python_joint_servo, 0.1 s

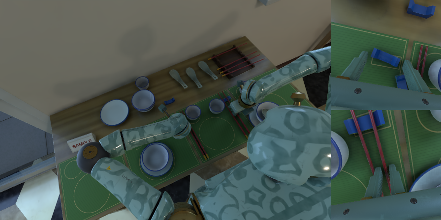R joints 129 47 -120 136 109 -83 112, 424 -184 16, 6 0 -100, -2 -100 0, 15. L joints 117 37 -108 132 -149 96 71, 504 130 28, 44 1 -90, 0 -100 -1, 69. Torso joints 135. Base. Camera 212 209 784, 44 -10 -89, -40 -91 -9
right.servo_j([2.256, 0.816, -2.091, 2.375, 1.896, -1.441, 1.962])
right.gripper.move(0.015)
left.servo_j([2.050, 0.650, -1.882, 2.303, -2.608, 1.671, 1.235])
left.gripper.move(0.069)
torso.move(0.135)
base.move(0.000, 0.000, 0.000)

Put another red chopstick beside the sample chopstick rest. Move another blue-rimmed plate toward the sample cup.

right.servo_j([2.260, 0.816, -2.089, 2.374, 1.902, -1.443, 1.959])
right.gripper.move(0.020)
left.servo_j([2.053, 0.650, -1.879, 2.302, -2.603, 1.671, 1.231])
